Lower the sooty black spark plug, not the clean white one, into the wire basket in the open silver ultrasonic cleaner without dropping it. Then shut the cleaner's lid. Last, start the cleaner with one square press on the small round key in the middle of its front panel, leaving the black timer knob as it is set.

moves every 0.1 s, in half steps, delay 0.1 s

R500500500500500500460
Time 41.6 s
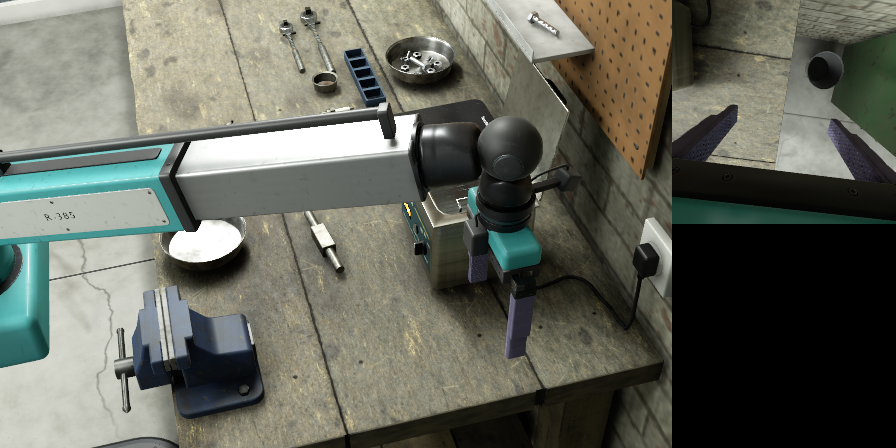C542 R539733457500600500523500403128e515668461

R496500510500498500460
R490498526500496500460
R479496552501492499500
R469496578501490499460
R461496598501486499460
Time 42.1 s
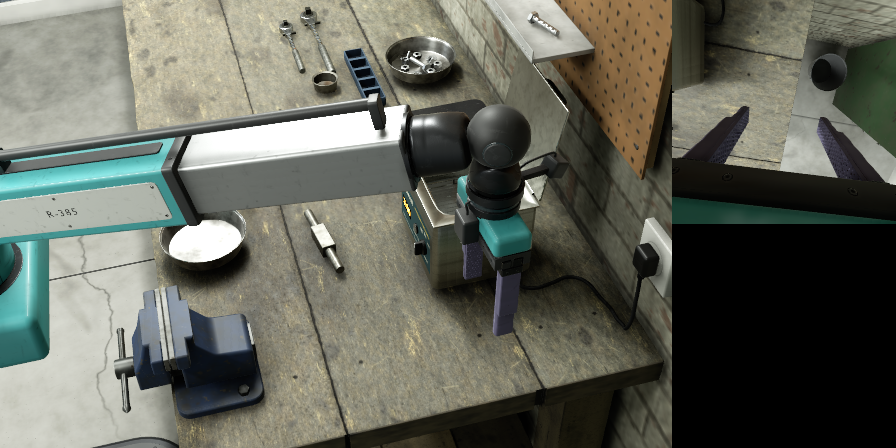C542 R535732467501600500528500404088e510668470

R456496612503484497464
R452494619503482497500
R450494621503482497500
R450494621501482499500
R450496621501482499500
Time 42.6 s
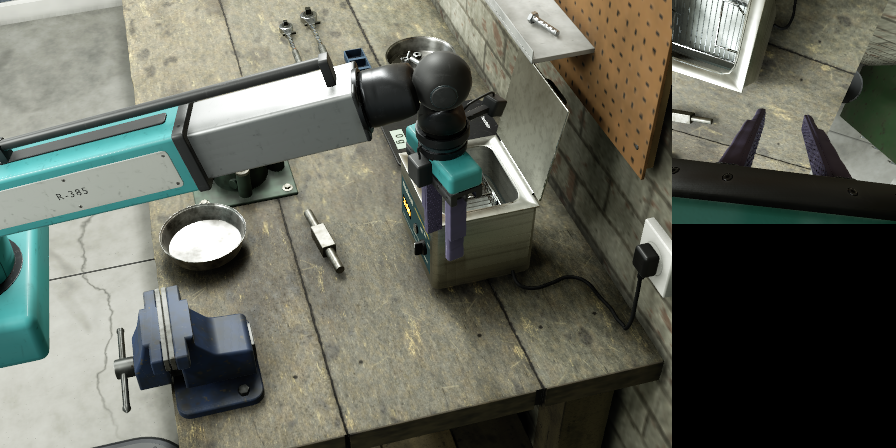C542 R522731498503600502543500410052e496667496

R450498621504482498500
R450498621504482498500
R449498619504482498500
R449498619503482497500
R449498619503482497500
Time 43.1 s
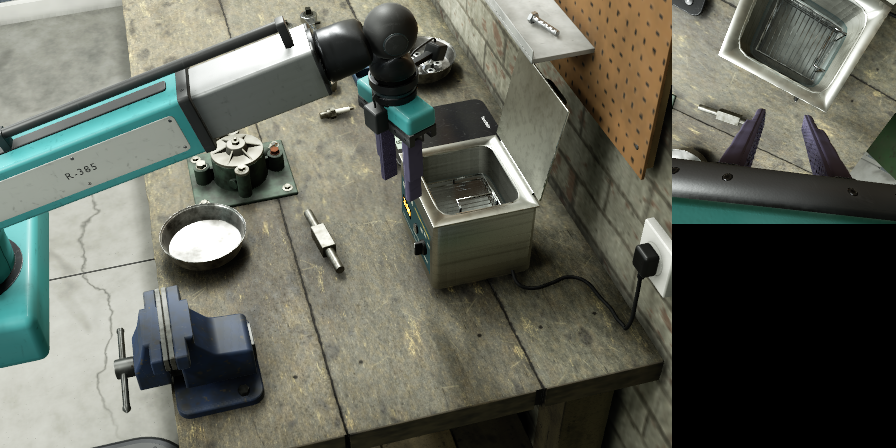C542 R508731529505600504557500418052e481667521

R448500618503484500500
R448502618503484500500
R446504619503482500500
R445504618503482500500
R443506617504482498500
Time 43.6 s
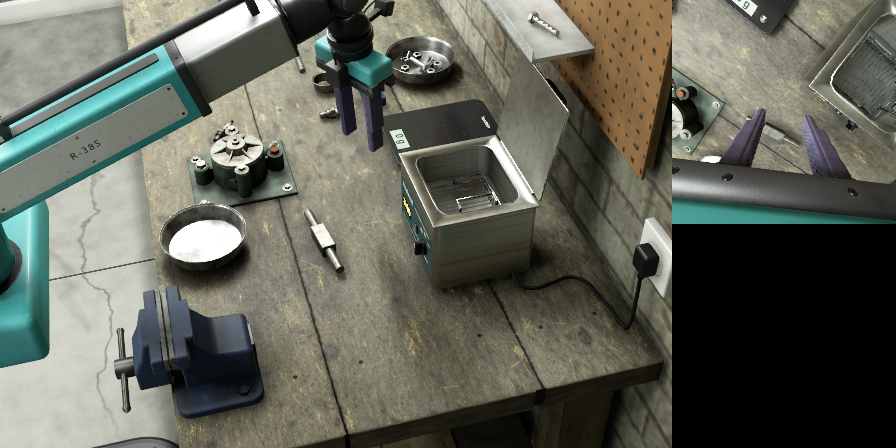C542 R494731560505600506569501428052e468668546

R442508615504482498500
R439510615503482500500
R437512614503484500500
R437516611503484500500
R434520608500482500500
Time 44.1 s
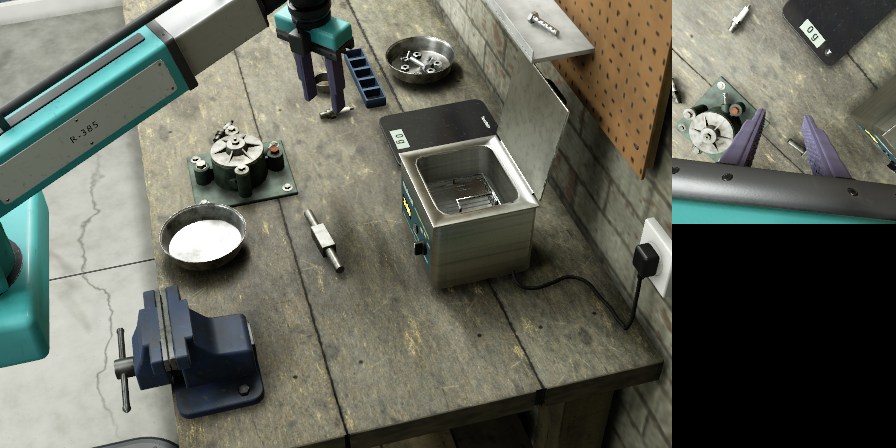C542 R477734590506599509580501440052e454671569

R430522607500482500500
R426528603501482501500
R421532596501484501500
R417538589499484501500
R411546581497484503500
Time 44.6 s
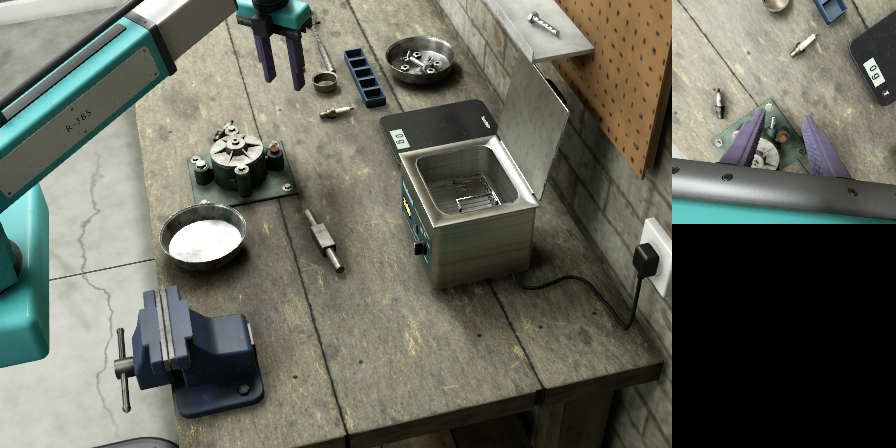C542 R457742616504600508588500453052e438677592

R405556561497486503500
R401566542494490503500
R404568517494492503500
R412566497493494504500
R432554485493496504500
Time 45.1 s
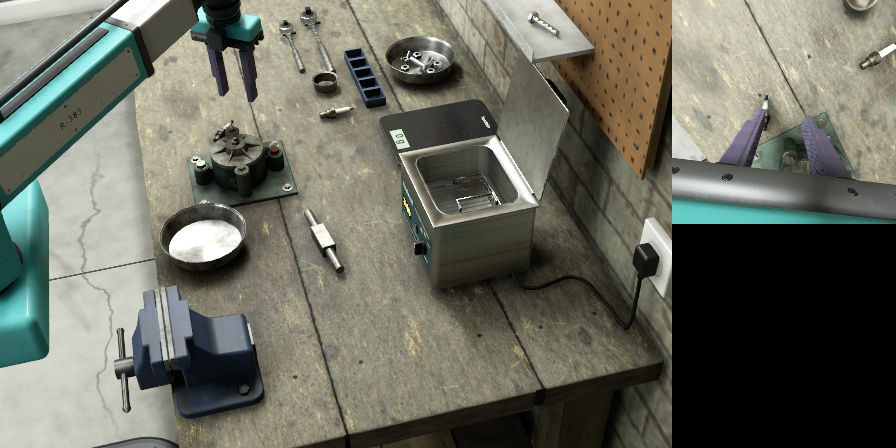C542 R432759625501600503592500461052e418691602

R456538483494498503500
R476522488
R491508495
hold
hold
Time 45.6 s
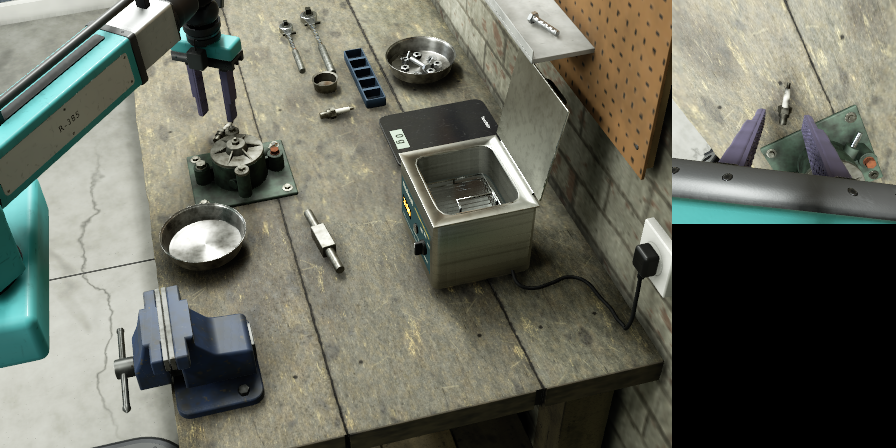C542 R425764622500600500593500462052e413696600

hold
R500502500
R500516500
R501532501
R503542500
R503544500
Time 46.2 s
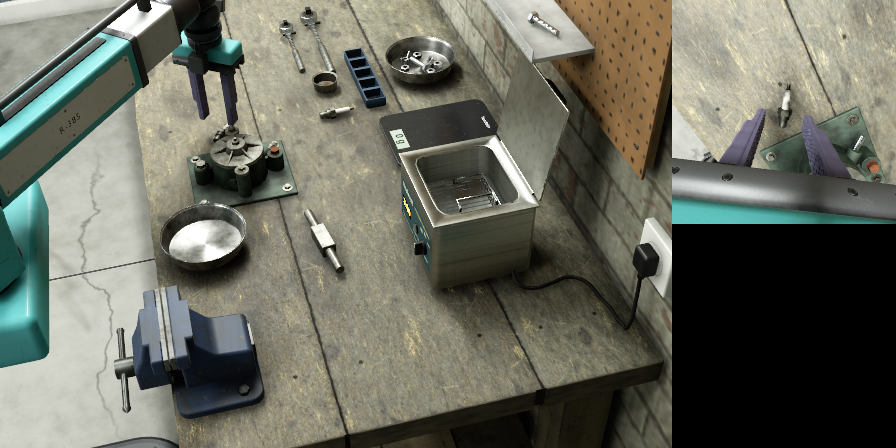C542 R426769622500600500593500462052e413701601

R501538501500498500500
R500532500
R500518500500500500500
hold
hold
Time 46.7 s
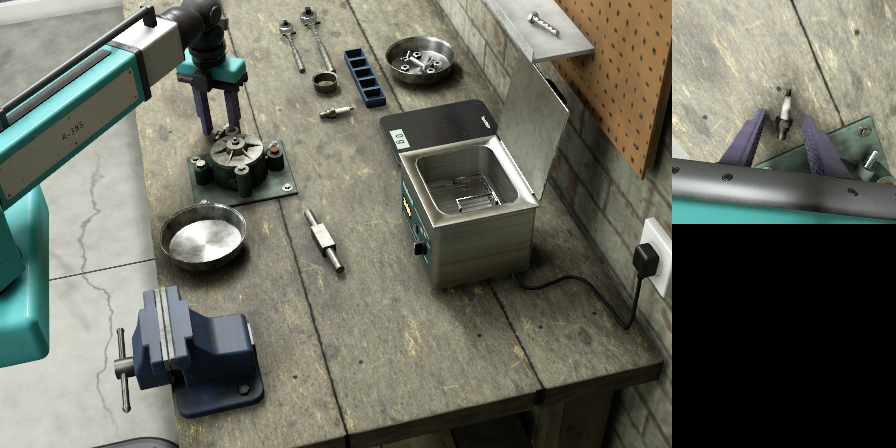C542 R426777622500600500593500463052e413706601

R500500500500500500460
R500500500500500500460
R500500500500500500460
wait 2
R500498500500500500462
hold
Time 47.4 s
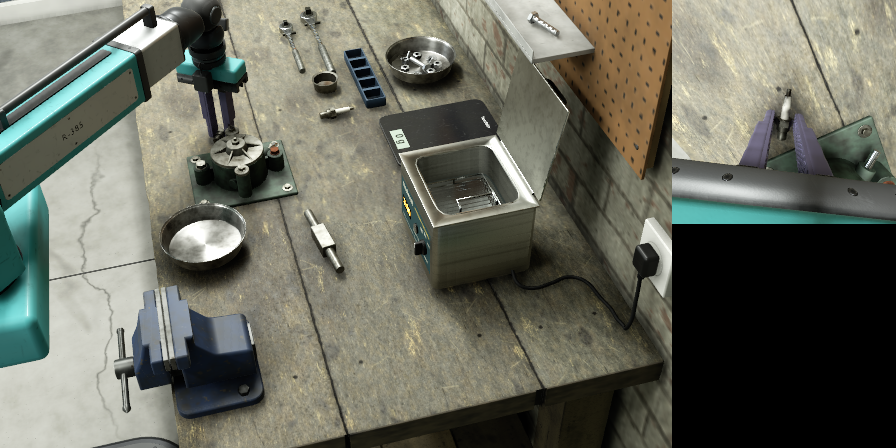C542 R426777622500600500593500463023e413706601

hold
R500498500
R500484500
R503466500
R514444502500504500500
R530428506501508501500
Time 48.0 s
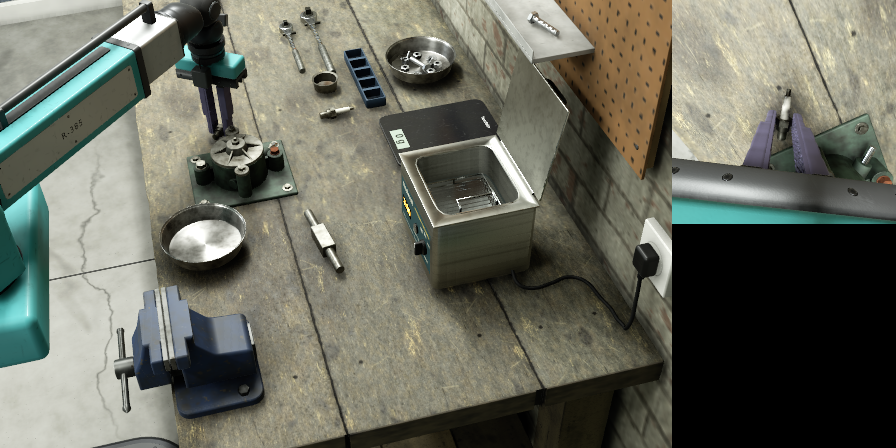C542 R426772623500600500593500462023e414701601

R554418501501516501500
R575414496503522500500
R591418484503526500500
R598428471501528499500
R600440460501528499500
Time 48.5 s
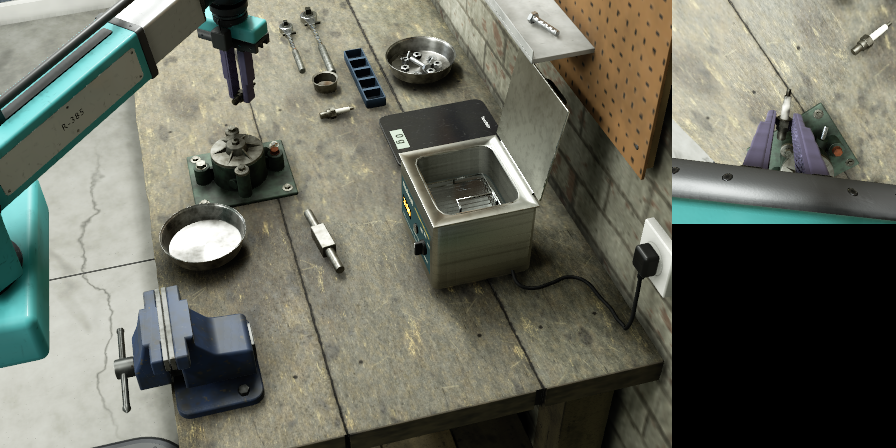C542 R444751621499600502585502447023e432683599

R602448450501526499500
R601456441500526497500
R600462434500526497500
R598468427500524497500
R595474422500524497500
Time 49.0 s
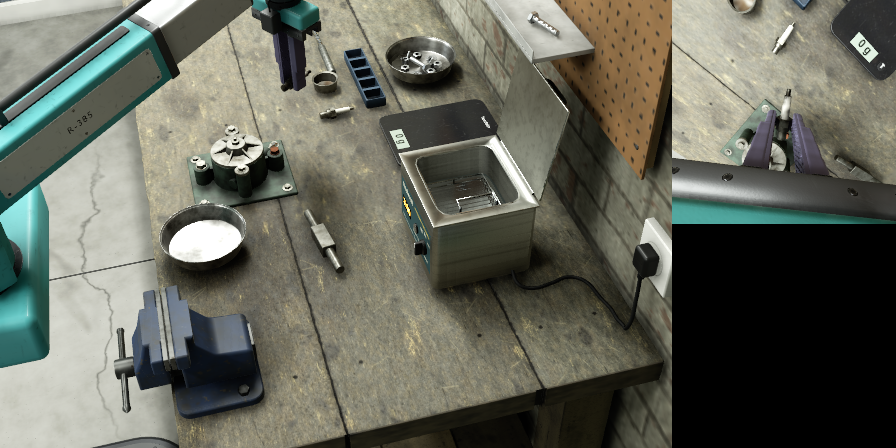C542 R470738607501600503569502428023e454673586

R592480419500524497500
R592482416500522497500
R592486413500522497500
R590490412500522497500
R586492411500520497500
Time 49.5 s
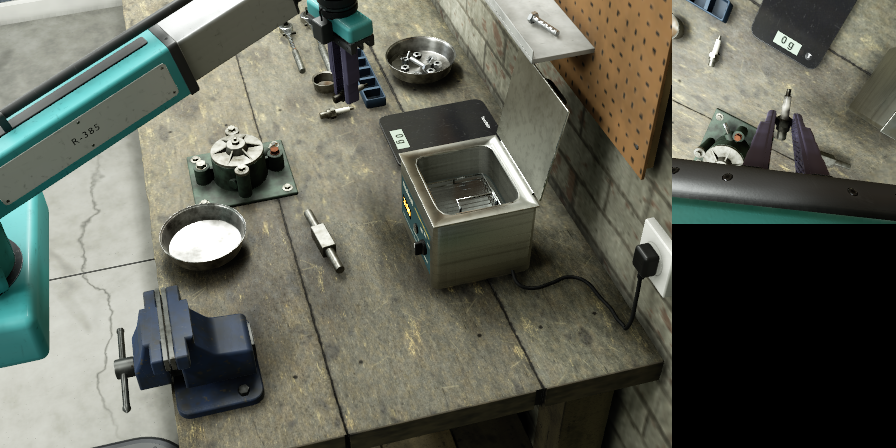C542 R495733585503600504553501415023e474669567

R585494409498520496500
R584498406498520496500
R583500405500520497500
R582500404500518497500
R579502404500518497500
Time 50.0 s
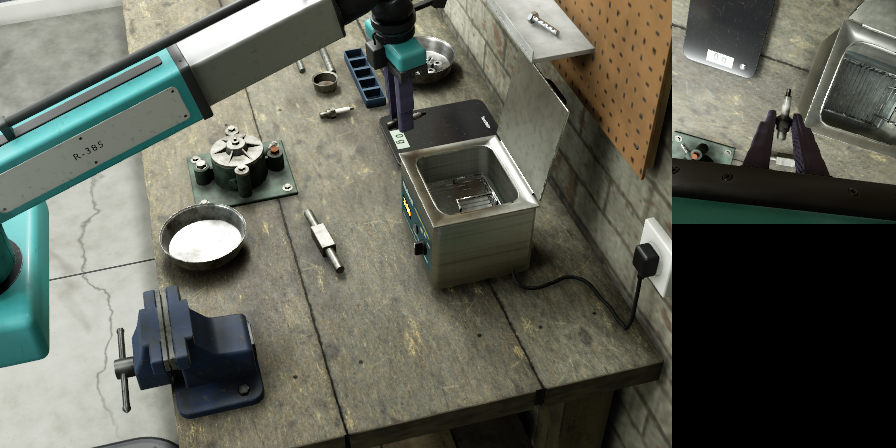C542 R518733561506600503536501407023e493668547

R573504413500518497500
R562504424500516497500
R546502442499510499500
R530502462499506499500
R514502483
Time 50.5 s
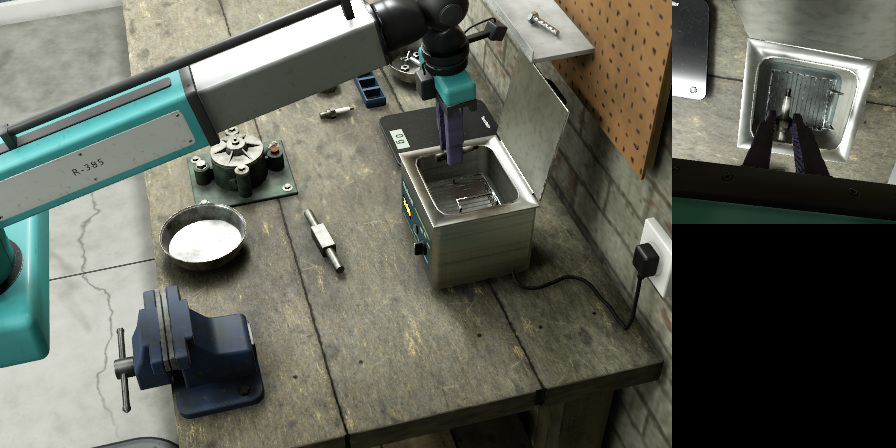C542 R534733541508600502524500403023e506669533

hold
R500500500
hold
hold
R500514500500500503500
R500532500499500504500
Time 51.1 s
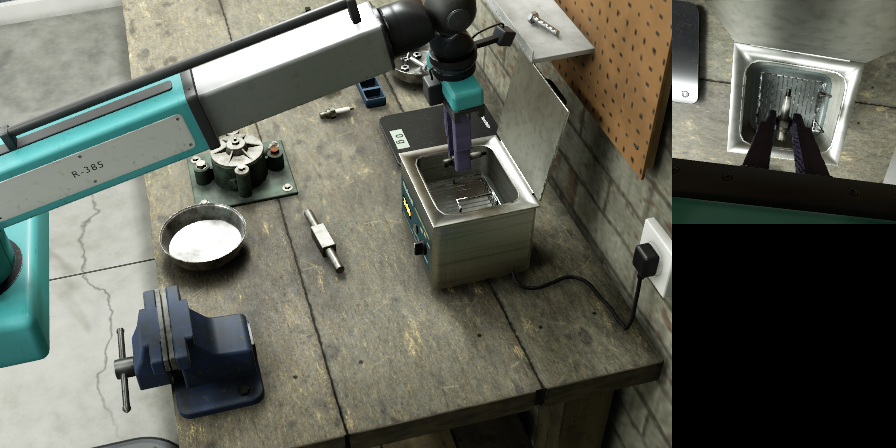C542 R535734540508600502524500403023e506670532

R500552500497500509500
R501564501498500511500
R501570501499500510500
R500568500
R500562500499500501500
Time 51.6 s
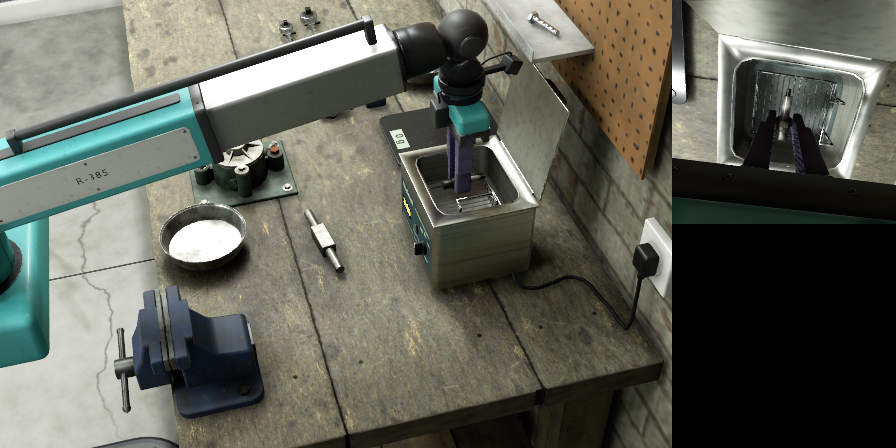C542 R535749540500600500524500403023e511684533

R500552500
R500534500
R500520500
R500508500
hold
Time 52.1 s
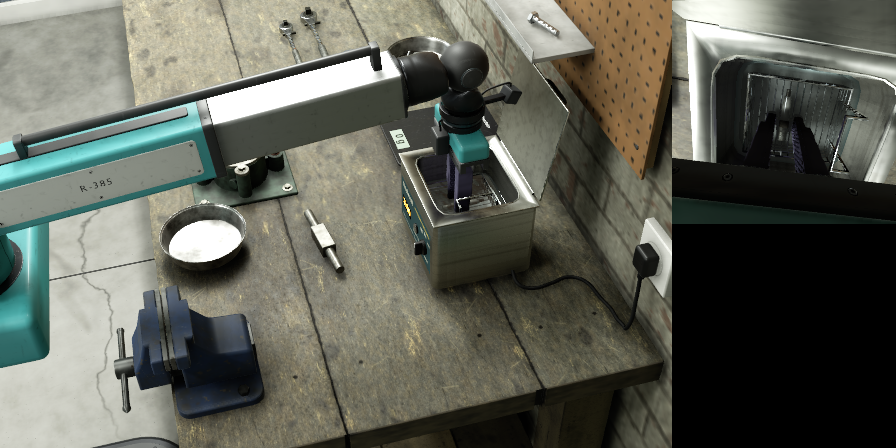C542 R535760540500600500524500403023e511692534

R500500500
hold
hold
R500500500500500500510
hold
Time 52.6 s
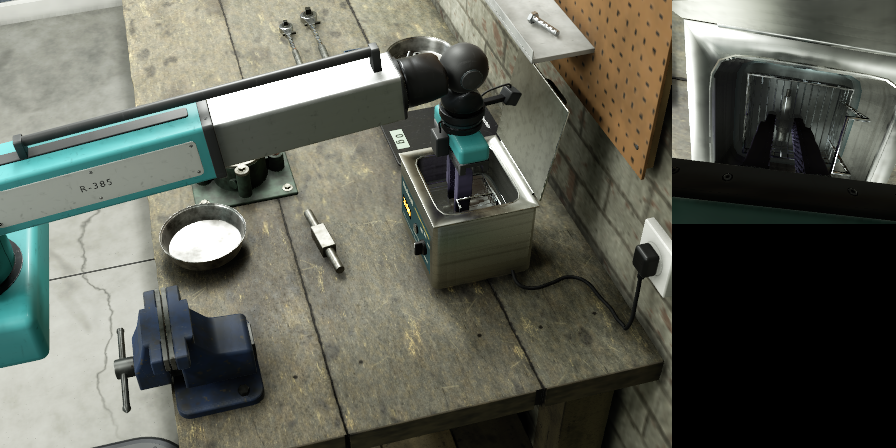C542 R535760540500600500524500403023e511692534

hold
hold
R500490500501500499500
R501474501501500496500
R503450500503500491500
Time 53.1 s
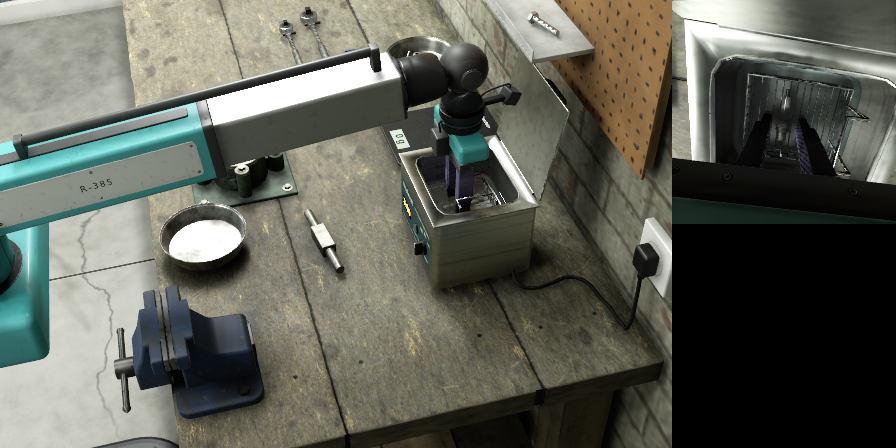C542 R535758540501600500524500403033e510689534

R504426501502500489500
R504416501501500487500
R501422501500498489500
R497440503494488492500
R489460506479472497500
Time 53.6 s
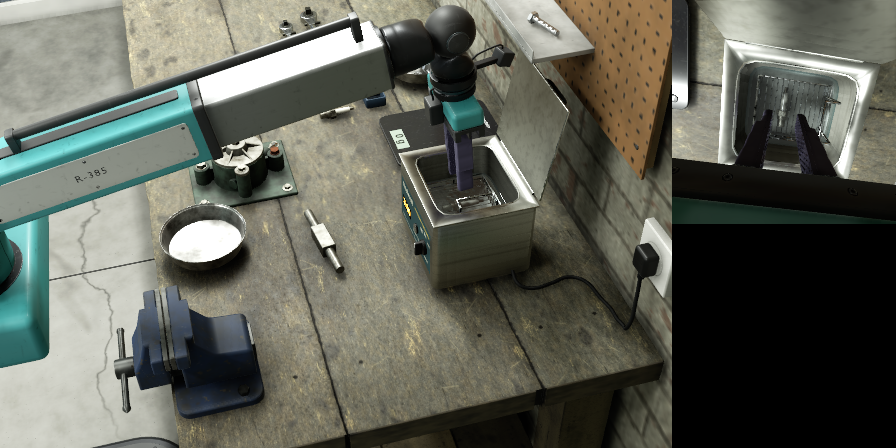C542 R536740541511599501525499403033e504674534

R485474510466460501500
R485478513459454503500
R488480513456452503500
R489482515455450504500
R492482517455452507500
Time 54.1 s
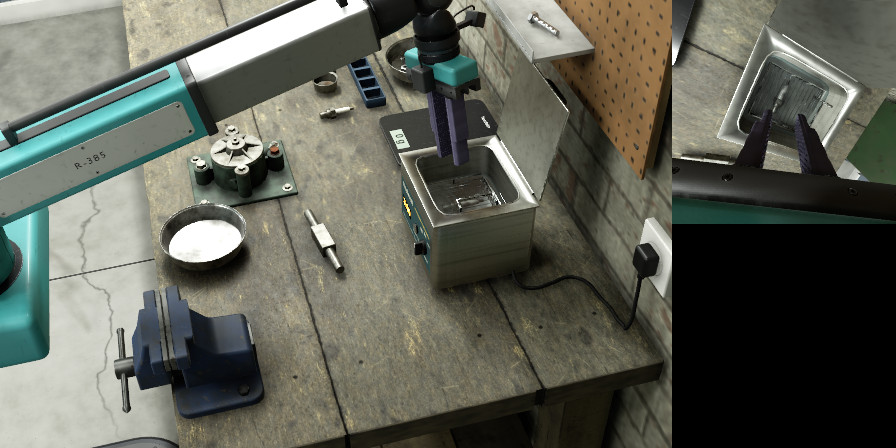C542 R533733543515595474559470425033e499671555

R498482520455452507500
R504482520454452509500
R505482521452454507500
R508482524452454507500
R512480525452456510500
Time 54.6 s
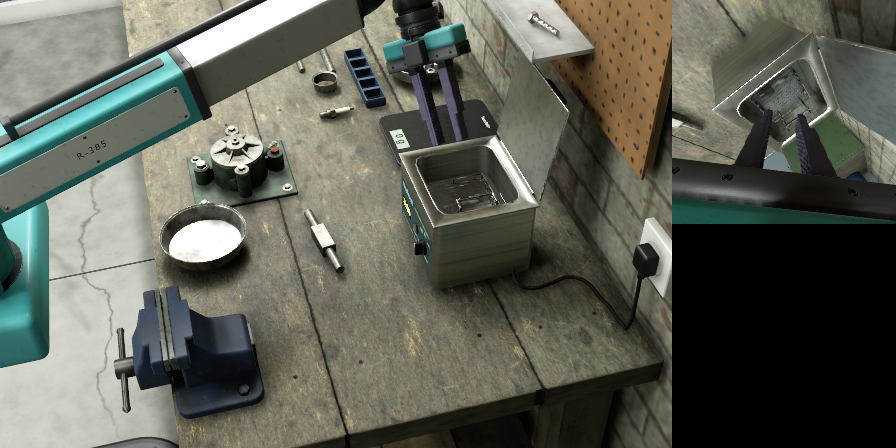C542 R533728549527579445584453474033e491678576

R516478526452456510500
R519480529452456510500
R522478532451456512500
R527478533451456512500
R530478536449458510500
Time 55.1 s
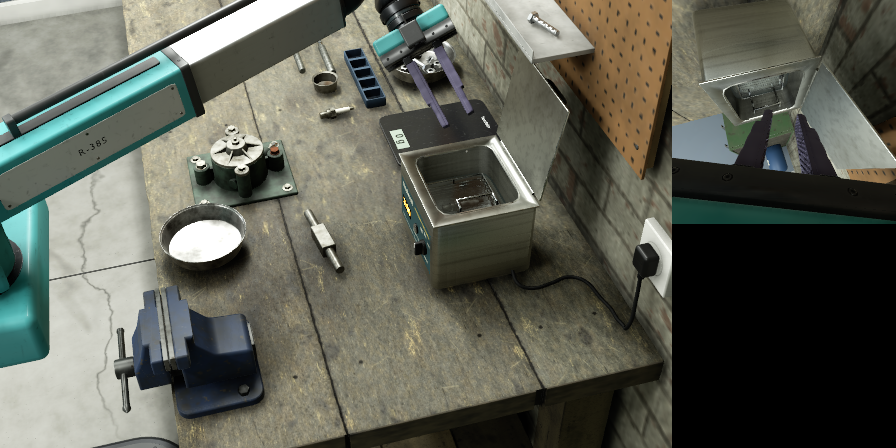C542 R537722556547554430588462529033e484688592

R532478536449458510500
R538480538448460512500
R544480538448460512500
R546484530455464510500
R546490515466474507500
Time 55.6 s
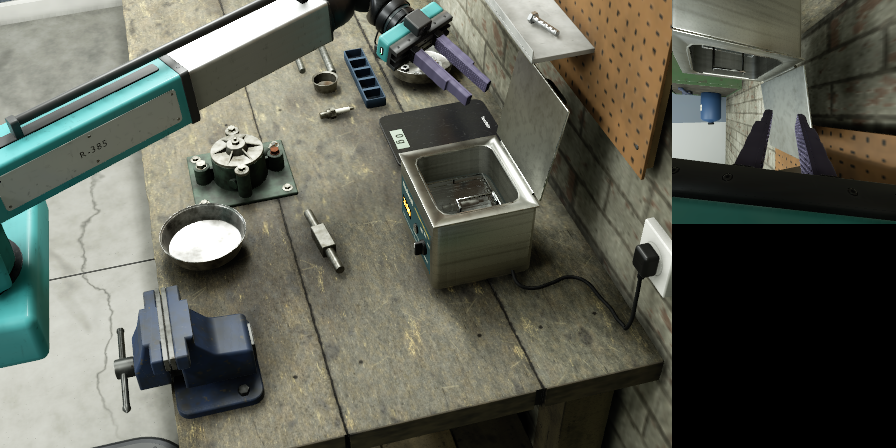C542 R547717566568527432571495570033e480699598

R544498497479484505500
R540506483
R533508473
R529508472
R521506481
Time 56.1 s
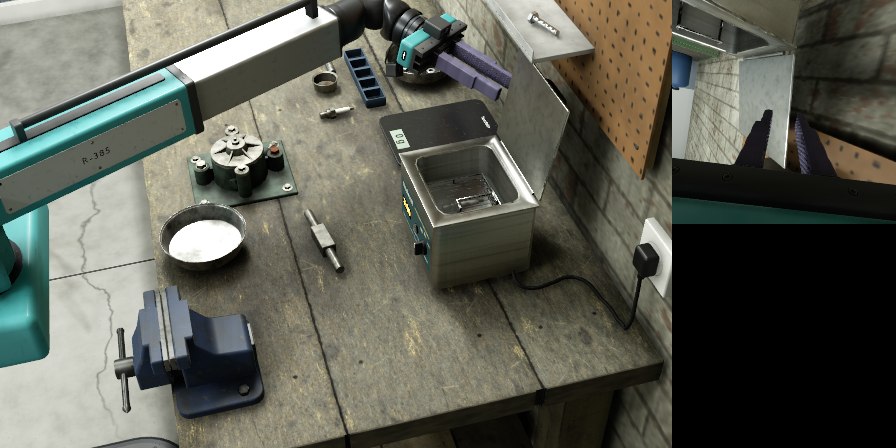C542 R557717564574521436564506577033e486703593

R511502491
hold
hold
hold
R493500499506500497500
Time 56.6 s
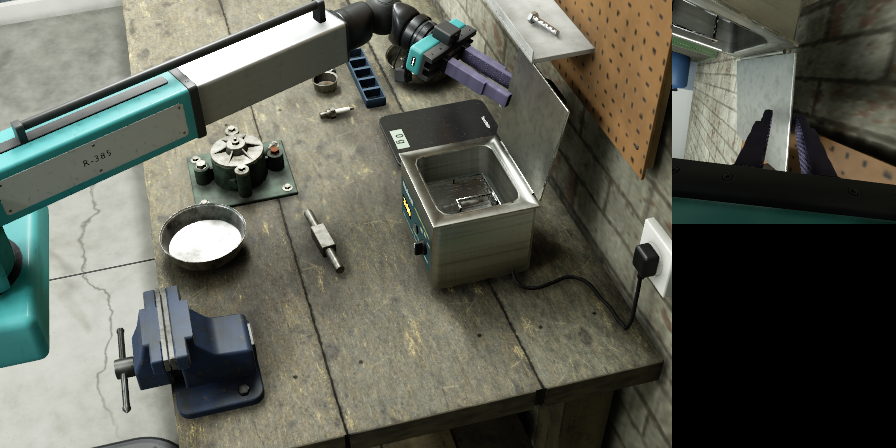C542 R559718562574521436564506577033e487703592

R486498498511502491500
R476496497521506487500
R470496497529510483500
R466494498538514480500
R465494500545518479500
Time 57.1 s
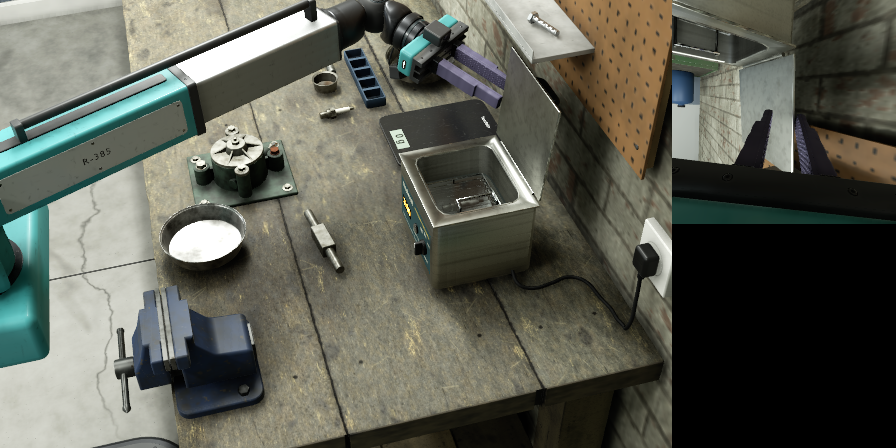C542 R554717561573525437567486573033e482700591

R466494501547520479500
R467496500549520483500
R465496500549522486500
R462498500549524488500
R455502499549528491500
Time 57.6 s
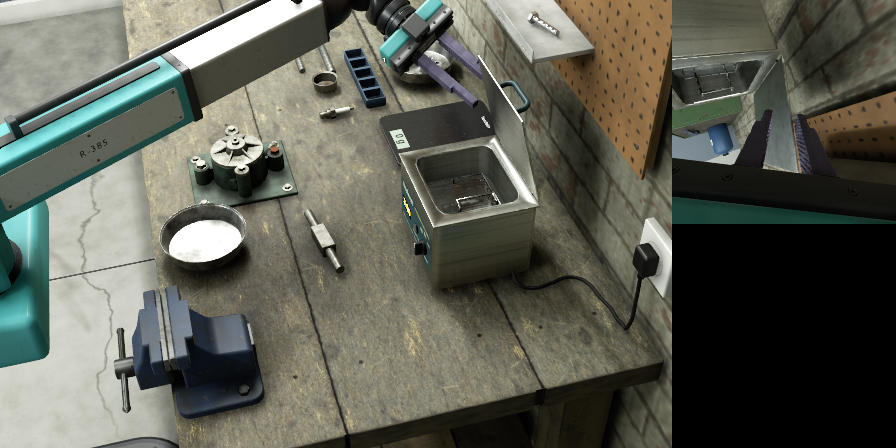C542 R545716561567541438573448544033e478688589

R450508495548528495500
R444516489547530497500
R441526484547532497500
R441536481544534497500
R446544479542536496500
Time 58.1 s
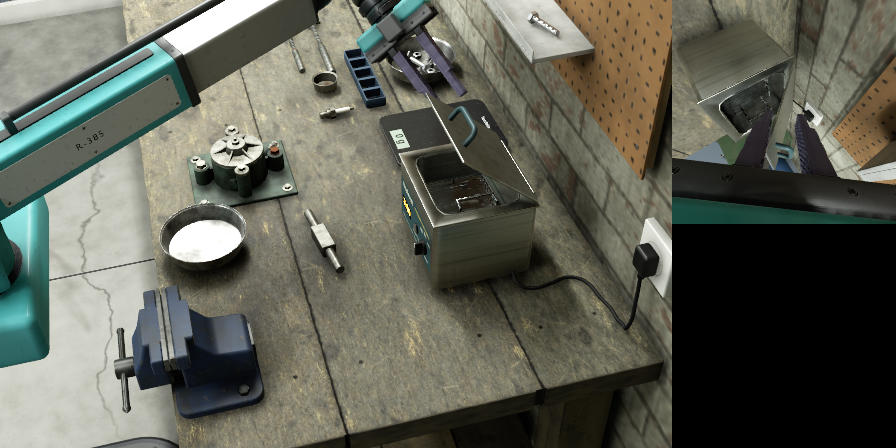C542 R531720559553564445576435497033e473679581

R455546480538534494500
R464546483531532493500
R476544488521526492500
R487542493512520492500
R493532502507512496500
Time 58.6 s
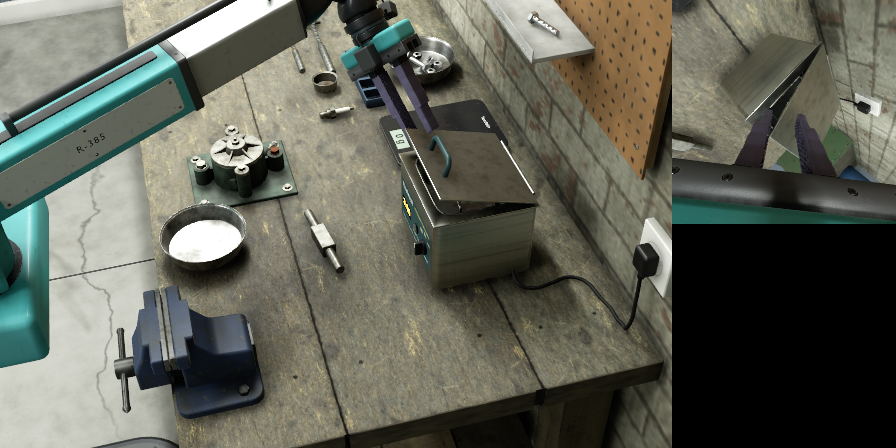C542 R521732555543576452566437459033e470683574

R496520510
R498510511
R499506507
R499504504
R500504503
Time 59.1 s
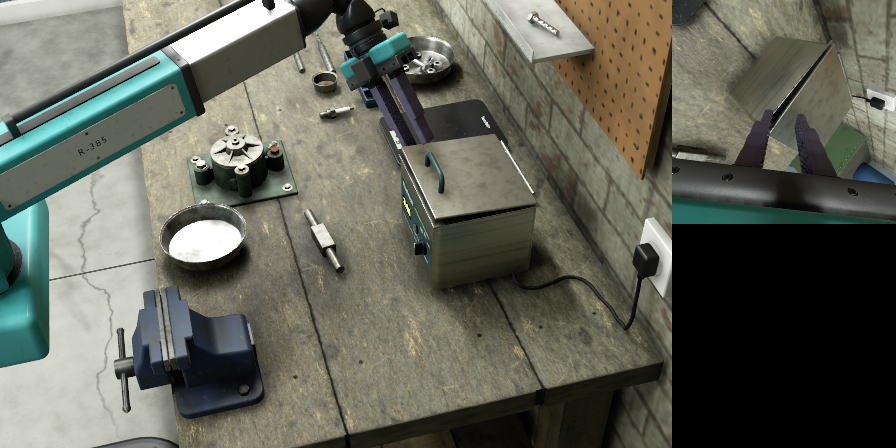C542 R520737556543577452564437455033e470686576

R500502503
hold
R499502501
R497502503
R497502509
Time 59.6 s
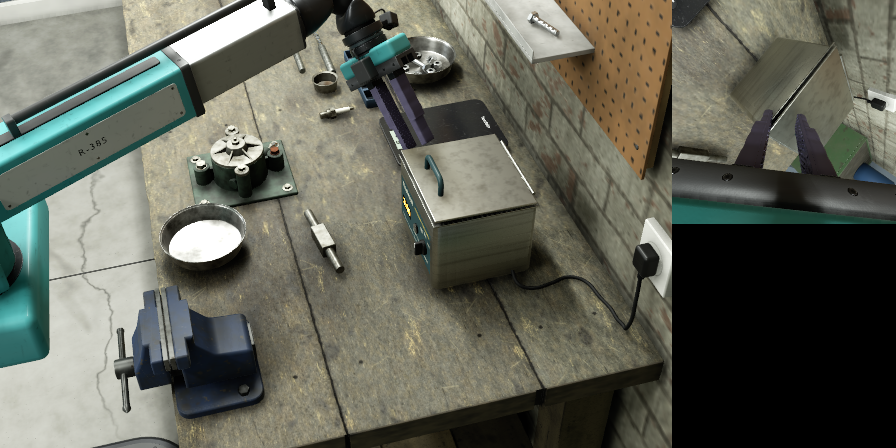C542 R520737557542577452564437455033e470687576

R495500514
R489500523
R484500526
R489500517
hold
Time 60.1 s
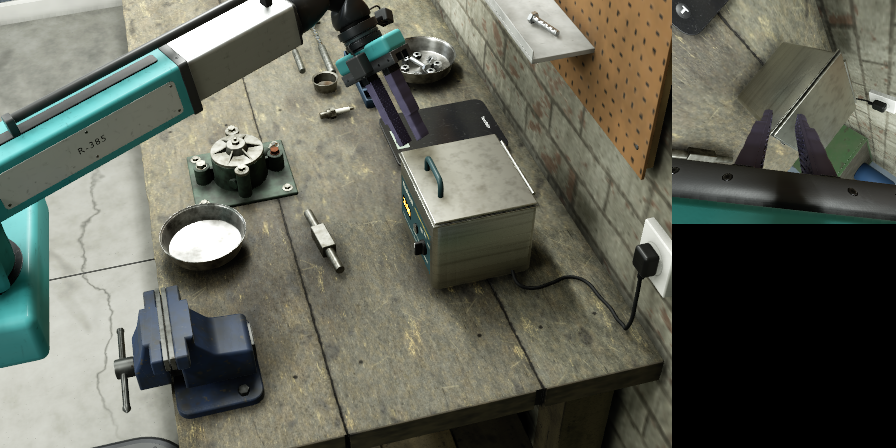C542 R517738562543577452564437455033e468687580

R500500500
hold
hold
R486494498494496500467
R469490493487490505500
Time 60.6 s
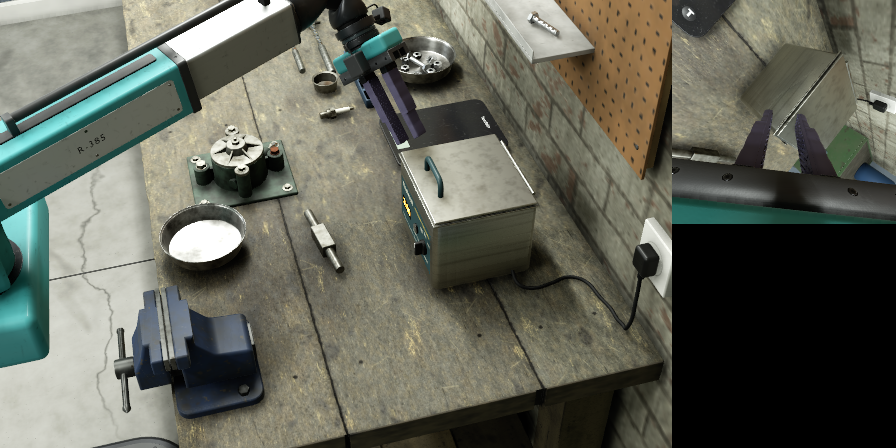C542 R517737562543577452564437456033e467687581

R456486483475480509500
R452488472465472511500
R458494463458466513500
R466502460454464514500
R474510457454462514500
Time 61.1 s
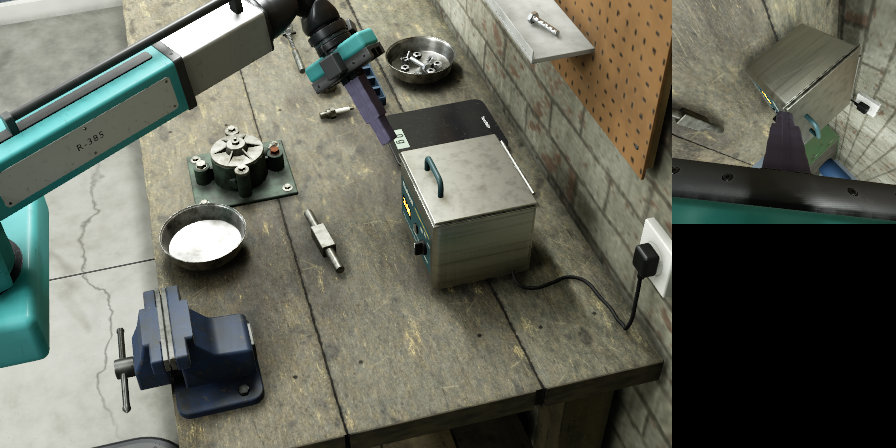C542 R506735555549566442576435491000e452693579

R483518457454462514500
R490526455455462516500
R497534456455462516500
R504540455455462516500
R513546454455460516500
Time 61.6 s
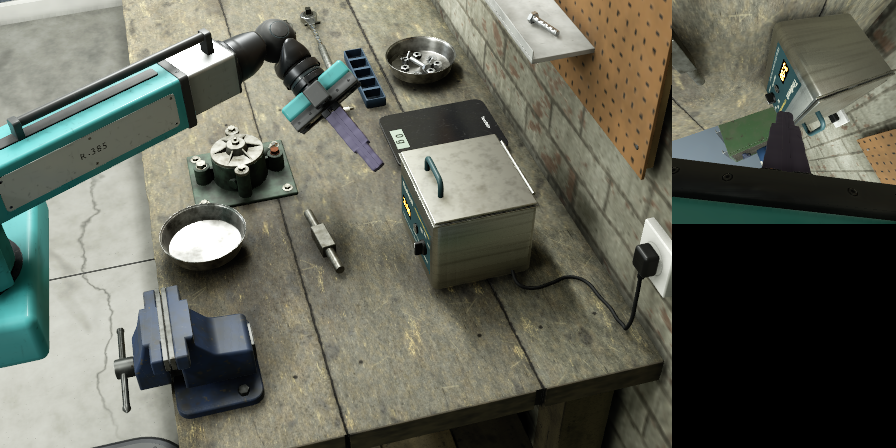C542 R503742544563547438577453542000e440710569

R518554454455460516500
R522558455458462516500
R525560458459464514500
R526558461462466514500
R522548471471472511500
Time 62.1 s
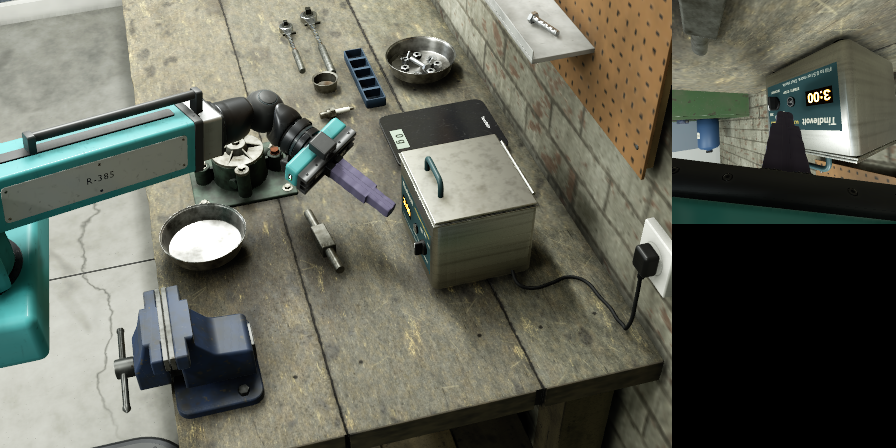C542 R509756532578533447560487579000e435729553

R515534481481482509500
R507518493490492505500
R503506497
hold
hold
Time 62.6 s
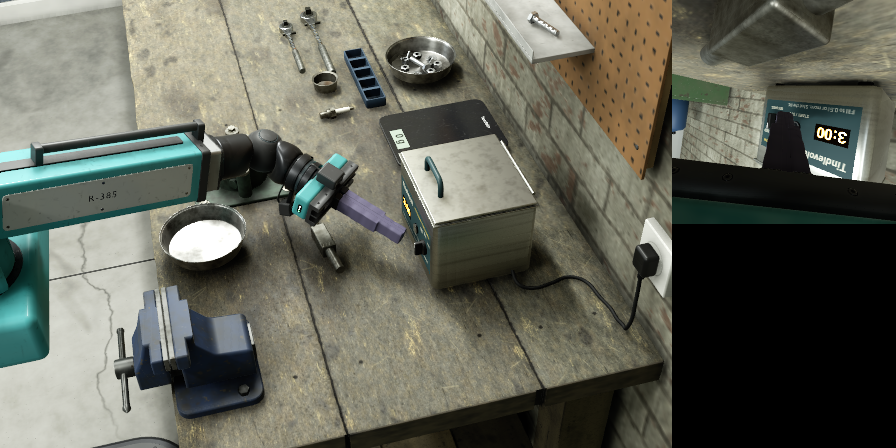C542 R512762529582531452551500586000e434734549

hold
R509500503500496500500
R519500506500492500500
R520500505
R519500504500496500500
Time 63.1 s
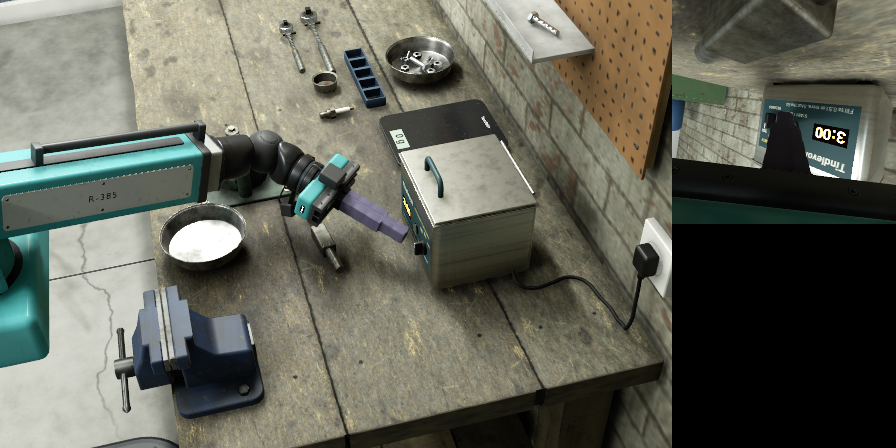C542 R514763529584531454548500588000e436734548

hold
hold
R497500500
R490498499
R482496499500504500500
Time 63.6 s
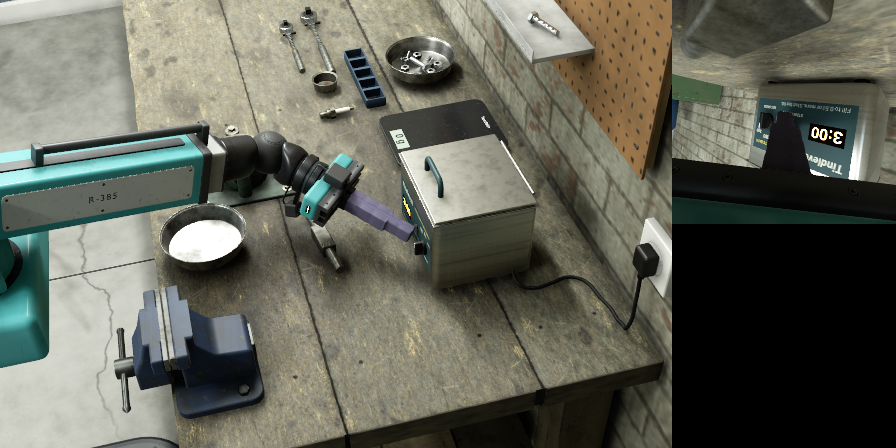C542 R515763530584531455547500588000e435734548

R473492502501510501500
R465480514503514506500
R458470521504516507500
R460470523504514507500
R467476518503512506500
